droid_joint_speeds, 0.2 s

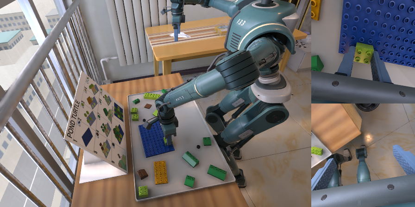R joints 96 52 -79 110 -81 103 -120, 420 -220 255, 0 0 -100, 0 -100 0, 110. L joints -56 119 19 104 99 -48 54, 395 404 32, 0 0 -100, 42 -91 0, 30. Torso joints 342. Base. Camera 286 943 700, 20 -74 -64, -98 -19 -8

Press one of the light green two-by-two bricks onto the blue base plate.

[0.01, 0.00, 0.00, 0.00, 0.01, 0.01, 0.00, 0.00, 0.06, 0.01, -0.05, 0.02, 0.03, 0.00, -0.01, 1.00, -0.004, 0.000, 0.000, 0.00]
